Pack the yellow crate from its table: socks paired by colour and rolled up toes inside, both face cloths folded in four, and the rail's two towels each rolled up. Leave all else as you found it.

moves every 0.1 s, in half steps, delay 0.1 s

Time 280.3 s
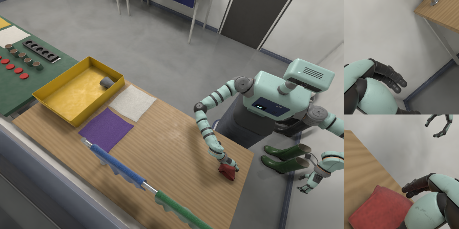C558 R614750312522597489586475455081t513490603i517589604m503589605e567715396 L694715283499600501546500589041t513487604i518434605m503434605e779666318

hold
hold
Rt500502501i500497501m500497500
R501498502
Rt500504501i500495501
Rt500504501i500495501
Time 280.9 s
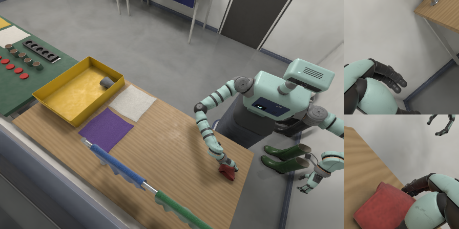C558 R614752312522597489586475455081t513491604i517587605m503587605e568715396 L694715283499600500546500589041t513487604i518434605m503434605e779666318

Rt500513503i500490502m500495501
Rt500523503i500485502m500492501
Rt500528502i500482501m500489500
Rt501526499i500484500m500490500
Rt501519496i500488498m500492499
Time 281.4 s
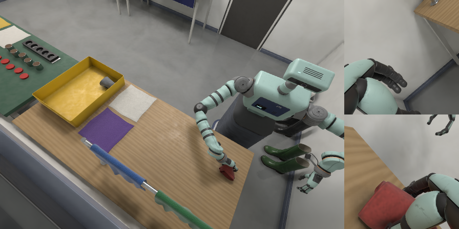C558 R614751312522597489586475455044t513516607i517568607m503577606e568715396 L694715283499600500546500589041t513487604i518434605m503434605e779666318

Rt502522491i500482495m500484498
Rt502524488i500473491m500477496
Rt500512494i500484496m500484498
Rt498489501i500502500m500503501
Rt497476501i499516500m500515501
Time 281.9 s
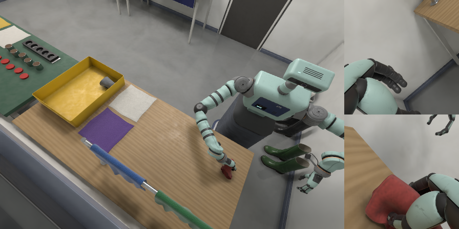C558 R614751312522597489586475455015t516530603i518557605m503559604e568715396 L694715283499600501546500589041t513487604i518434605m503434605e779666318

Rt497475501i500518500m500516501
Rt498478500i500516500m500512500
Rt499491500i500506500m500504500
Rt500499500i500501500
Rt501505500i500498500m500497500
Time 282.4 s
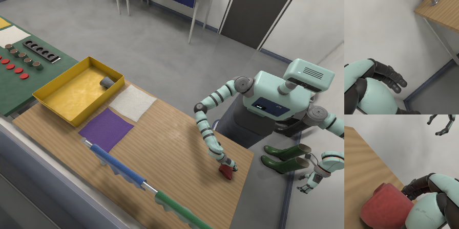C558 R614752312522597489586475455061t512502604i518576606m503575605e568715396 L694715283499600501546500589041t513487604i518434605m503434605e779666318

R501498504t501505500i500496500m500496500
Rt501505500i500497500m500498500
Rt501517499i500489500m500494500
Rt501527495i499483498m500490498
Rt502530493i499480497m500488498
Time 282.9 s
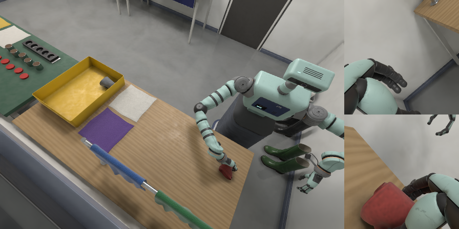C558 R614752312522597489586475455048t513510604i518571606m503572605e568716396 L694715283499600500546500589041t513487604i518434605m503434605e779666318

Ri500485497m500488498
Rt500507499i500492499
Rt500502500i500494499m500494500
Rt499499501i500496499m500497500
Rt499493502i500501500m500500501
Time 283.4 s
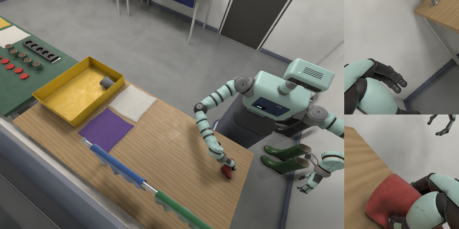C558 R614752312522597489586475455018t514528602i517558605m503559604e568715396 L694715283499600500546500589041t513487604i518434605m503434605e779666318

Rt499490502i500504501m500503501
Rt499490502i500504501
Rt499492500i500503500
Rt499495500m501501500
hold
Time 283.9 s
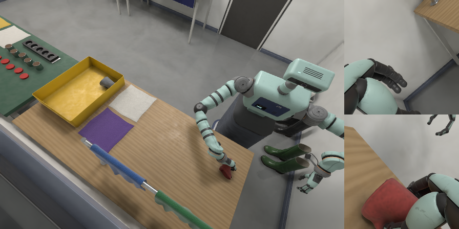C558 R614752312522597489586475455034t512515604i518562605m503562605e568715396 L694715283499600500546500589041t513487604i518434605m503434605e779666318

Rt500504500i500497500m500497500
Rt501507499i500497500m500498499
Rt502518496i500490498m500494498
Rt502527492i500484496m500491497
Rm500491498
Rt501514496i500490498
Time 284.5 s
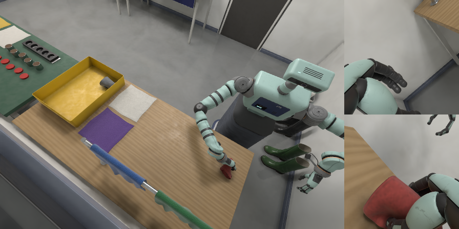C558 R614752312522597489586475455017t514527602i518555604m504558604e568716396 L694715283499600501546500589041t513487604i518434605m503434605e779666318

Rt500508498i499493498m500495499
Rt500504499i499495499m500496499
Rt500503500i500496499m500496500
Rt500501500i500497500m500497500
Rt500501500i500498500
Rt499501500
Rt499501500i500498500
Rt499500500i500499500m500498500
R499492502
R499484502500502500500
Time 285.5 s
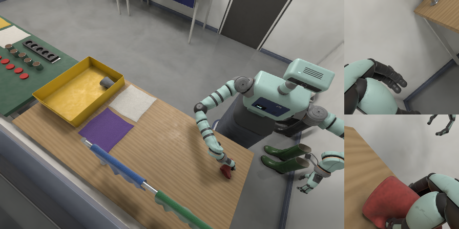C558 R614752312522597489586475455020t513523604i518556606m503556606e568715396 L694715283499600500546500589041t513487604i518434605m503434605e779666318

R501474502500504500500
R501466502500504500500
R499460504500506500500t500501500
R495458505500506500500
R495458505500504500500
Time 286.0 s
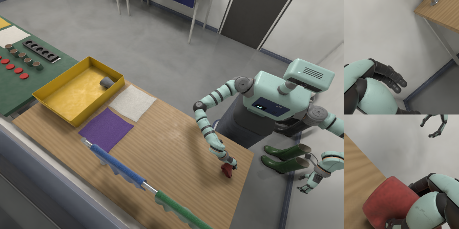C558 R613744312521597488584476452021t513522604i518556606m503556606e565712397 L694715283499600501546500589041t513487604i518434605m503434605e779666318

R495458505500504500500
R493460506500506500500
R494462508500506500500e489474505
R492464508500512500500
R493464510502522499500
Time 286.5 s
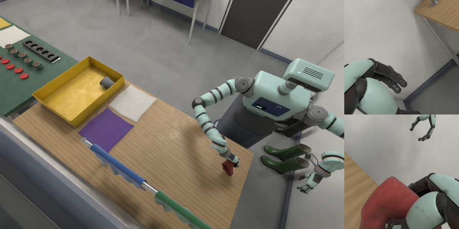C558 R611733314519597487580476445021t513522605i518556606m503556606e561704399 L694715283499600501546500589041t513487604i518434605m503434605e779666318

R489464513502530499500
R485466515502534499500
R482466518502534499500
R479466522500534500500
R477468527500534500500
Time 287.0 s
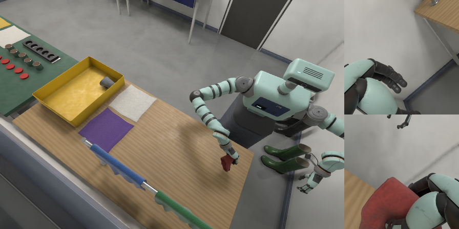C558 R607724317515597483559477423021t513522605i518556606m503555606e556695409 L694715283499600501546500589041t513487604i518434605m503434605e779666318

R473468530502536499500
R471468531502536501500
R468468534502534501500
R465470537502534499500
R461470540502536499500
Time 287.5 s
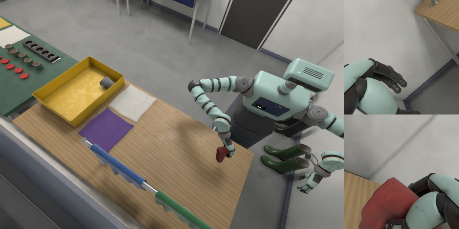C558 R599717325508598480534479408021t513522605i518556606m503555606e553686418 L694715283499600501546500589041t513487604i518434605m503434605e779666318

R458470543502536501500
R457470545504536501500
R455472548504534501500
R451474549502534501500
R448474552502536499500
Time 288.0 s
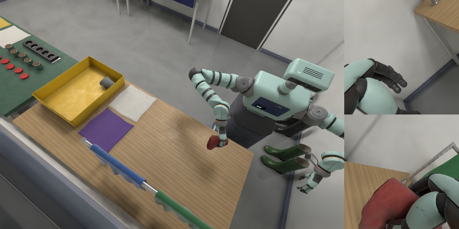C558 R585709338501598481498481402021t513522605i518556605m503555606e554673437 L694715283499600501546500589041t513487604i518434605m503434605e779666318

R446474553502536501500
R448476552502534501500
R451478549502530501500
R458482543502526501500
R468486534502520499500
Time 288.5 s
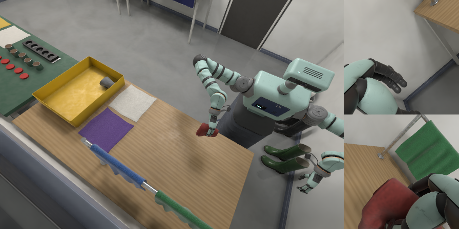C558 R570703351495598483468482407021t513522605i518556605m503555606e560662452 L694715283499600500546500589041t513487604i518434605m503434605e779666318

R479490522502514499500
R491494511
hold
R501496502501500502500
hold
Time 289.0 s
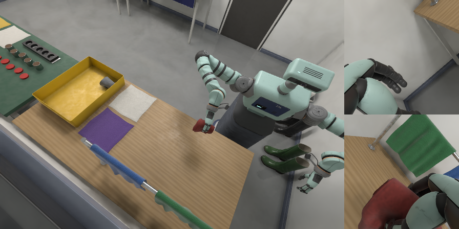C558 R567703354494599484463483409021t513522605i518556605m503555606e561660455 L694715283500600501546500589041t513487604i518434605m503434605e779666318

hold
hold
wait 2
B500498500
B500494500
B500489500
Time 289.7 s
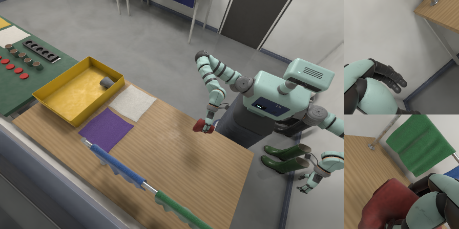C558 R567702354493599484463483409021t513522605i518556605m503555606e560660455 L694715283499600501546500589041t513487604i518434605m503434605e778666318

B500484500
B500478500
B501472500
B501468500
B500463499
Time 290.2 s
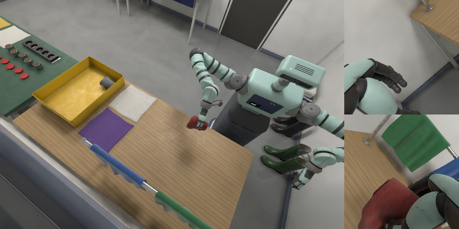C558 R555702360493599484463483409021t513522605i518556605m503555606e549660461 L682715289499600501546500589041t513487604i518434605m503434605e766666324

B500458499
B501454500
B501450500
B501447499
B501443499
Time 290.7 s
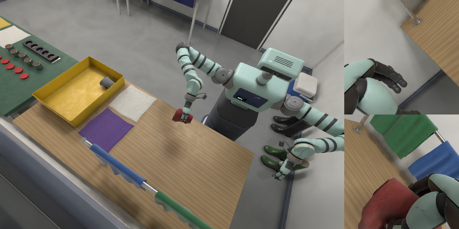C558 R531702372493599484463483409021t513522605i518556605m503555606e526660473 L658715301499600501546500589041t513487604i518434605m503434605e743666336

B501439500
B501436500
B501434499
B501432499
B501429499
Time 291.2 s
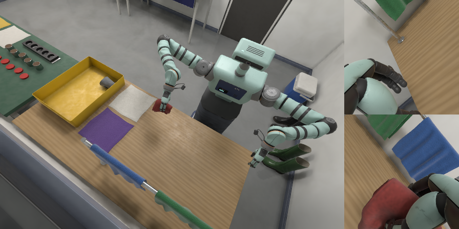C558 R503702387493599484462483409021t513522605i518556605m503555606e501660486 L630715315499600500546500589041t513487604i518434605m503434605e718666348

B501428499
B501427500
B501427500
B501427499
B501426499
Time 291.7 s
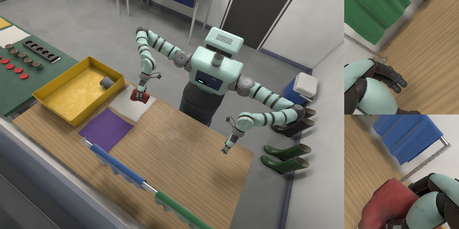C558 R467703405494599484462483409021t513522605i518556605m503555606e465660504 L594715333500600500546500589041t513487604i518434605m503434605e682666366

B501427499
B501428499
B501430500
B501431500
B500434499
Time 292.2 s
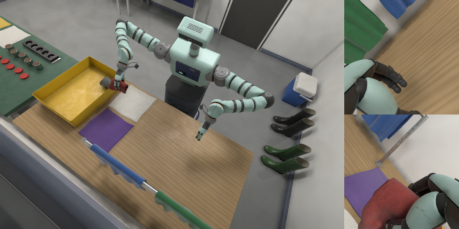C558 R428703425494599484462483409021t513522605i518556605m503555606e423660526 L554715353500600500547500589041t513487604i518434605m503434605e640666387

B500436499
B501439500
B501442500
B501445499
B501449499
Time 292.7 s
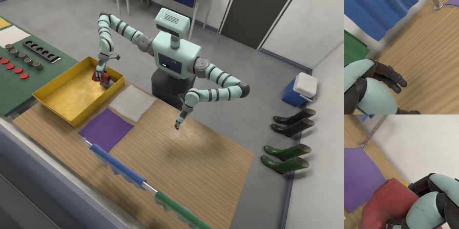C558 R398703441494599484462483409021t513522605i518556605m503555606e394660542 L524715368500600500547500588041t513487604i518434605m503434605e610666402

B501454500
B501458500
B500462500
B500467500
B500472499
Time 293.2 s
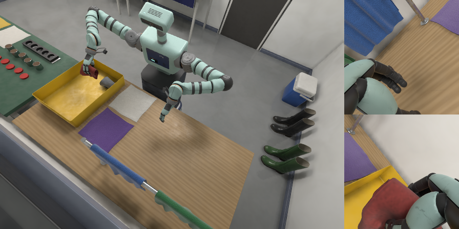C558 R378703451494599484462483409021t513522605i518556605m503555606e374660552 L504715379500600500547500588041t513487604i518434605m503434605e590666413

B500477499
B500482500
B501488500
B501493500
hold
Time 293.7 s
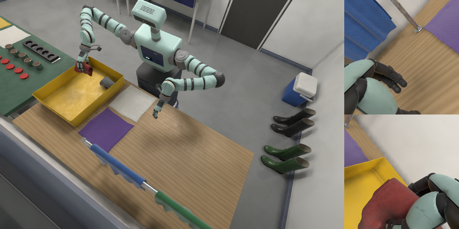C558 R370703455494599484461483409021t513522605i518556605m503555606e367660556 L496715383500600500547500588041t513487604i518434605m503434605e582666416

hold
L502496501498500501500
hold
hold
R491506513498502501500
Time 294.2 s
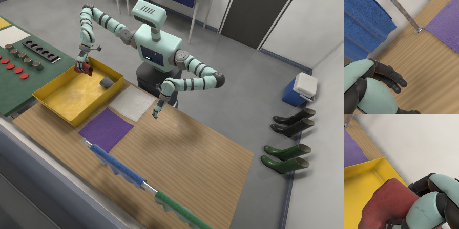C558 R371702455493599484462483409021t513522605i518556605m503555606e366660556 L496715382500600500547500588041t513487604i518434605m503434605e582666416

R481514522498504501500
R474522532498504501500
R469528538497506503500
R469532538497508503500
R470534535496508501500
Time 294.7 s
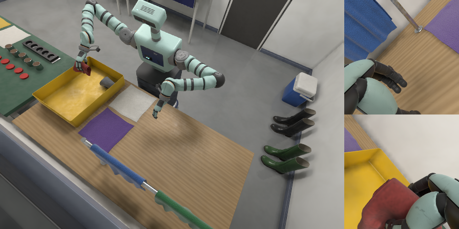C558 R363710463491598482457480412021t513522605i518556605m503555606e372654564 L497715382499600500547501588041t513487604i518434605m503434605e582666416

R474538532496508501500
R479538529497508503500
R487538527497508503500
R492540523499506502500
R497542518499504502500
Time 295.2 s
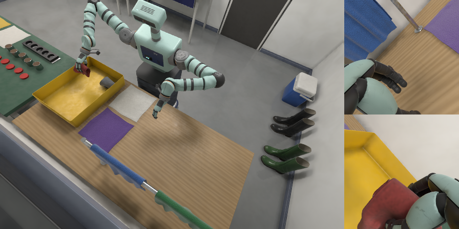C558 R358721470488597480452477415021t513522605i518556605m503555606e375652566 L496715382500600500547500588041t513487604i518434605m503434605e582666416

R502544514
R503546512
R503546512
R503542512500502500500
R505538511
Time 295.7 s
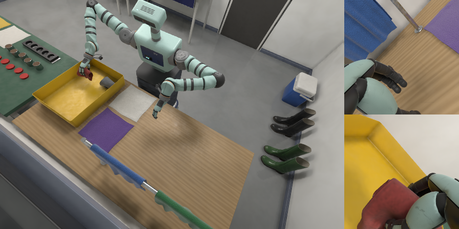C558 R358733473488597479451476416021t513522605i518556605m503555606e372656565 L496715382500600500547500588041t513487604i518434605m503434605e582666416

R508532514505500496500
R509526516509500495500
R511520518511500495500
R514518521510500493500
R514516521510500493500
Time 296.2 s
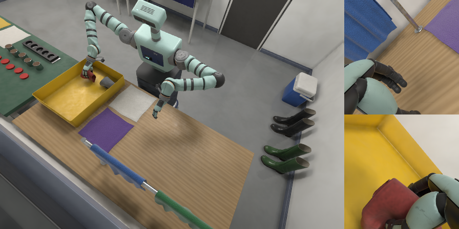C558 R360742477491599486450483415021t513522605i518556605m503555606e370658563 L496715382500600500547500588041t513487604i518434605m503434605e582666416

R512514520510500493500
R511514518512500492500
R509512516513500494500
R508510514513500494500
R508508512512500492500
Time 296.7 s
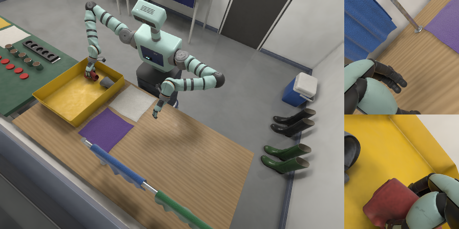C558 R363747482498600498449497414021t513522605i518556605m503555606e369659562 L496715382500600500547500588041t513487604i518434605m503434605e582666416

R507508510512500492500
R507508510514500492500
R507508510514500492500
R507506509514500492500
R504504507512500492500
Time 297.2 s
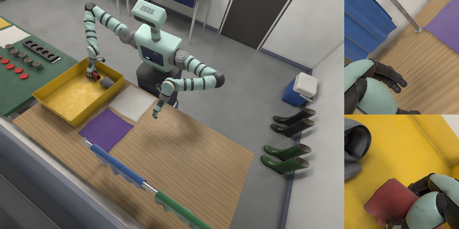C558 R365750485506599511450512414021t513522605i518556605m503555606e368660561 L496715382500600500547500588041t513487604i518434605m503434605e582666416

R504502505510500493500
R504500505509500493500
R503500503507500496500
hold
hold
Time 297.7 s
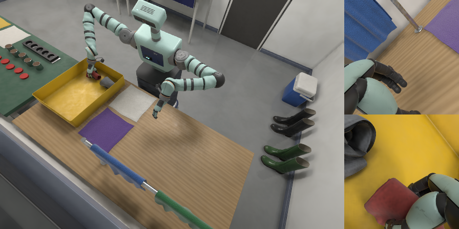C558 R365750486510598518451521416021t513522605i518556605m503555605e367662560 L496715382500600500547500588041t513487604i518434605m503434605e582666416

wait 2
Rt500501500i500501500m500501500
Rt500498500i500504500m500504500
Rt500495500i500506500m500507500
Rt500495500i500505500m500506500
Rt500496500m500505500
hold
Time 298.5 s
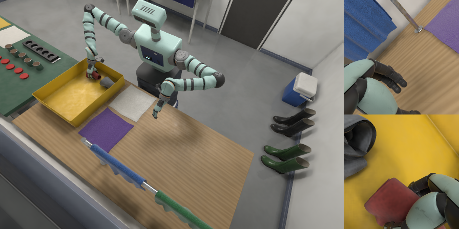C558 R365750486510598518451521416033t513517605i518562605m503562605e367662560 L496715382500600500547500588041t513487604i518434605m503434605e582666416

Rt500499500m500501500
Ri500501500
Rt500497500i500504500m500502500
R501496502
Rm500502500
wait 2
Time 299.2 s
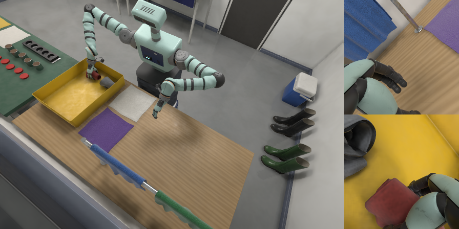C558 R365750486510598518451521416040t512513605i518566605m503566605e367661560 L496715382500600500547500588041t513487604i518434605m503434605e582666416

Rt500499500m500501500
R502496501t500496500i500503500m500504500
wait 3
Rt500496500i500504500m500504500
hold
hold
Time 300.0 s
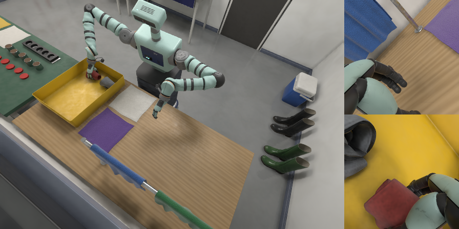C558 R365750486510598518451521416050t512508605i518570606m503571605e367661560 L496715382500600500547500588041t513487604i518434605m503434605e582666416

Ri500502500m500502500
Rt501496500i500504500m500504500
Rm500503500
hold
Rt500497500i500503500m500502500
R502496501t500496500i500504500m500504500
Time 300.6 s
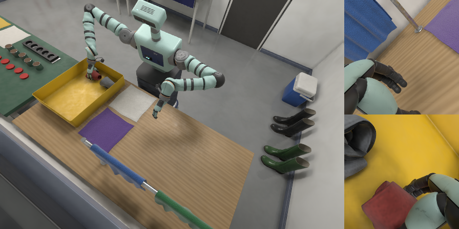C558 R365750486510598518451521416061t513502605i518576606m503576605e367661560 L496715382500600500547500588041t513487604i518434605m503434605e582666416

hold
hold
Rt500498500i500503500m500503500
R501496502t500496500i500504500m500504500
Rt500497500
hold
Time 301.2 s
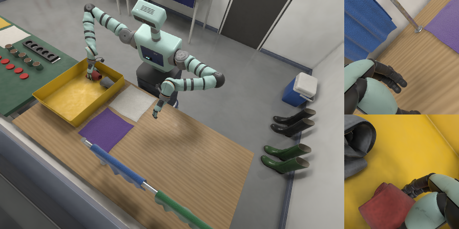C558 R365750486510598518451521416075t513496605i518583606m503583605e367661560 L496715382500600500547500588041t513487604i518434605m503434605e582666416

Rt500498500i500502500m500503500
Rt500497500i500503500m500504500
R502496501498500499500
Rt500498500
hold
R501490502
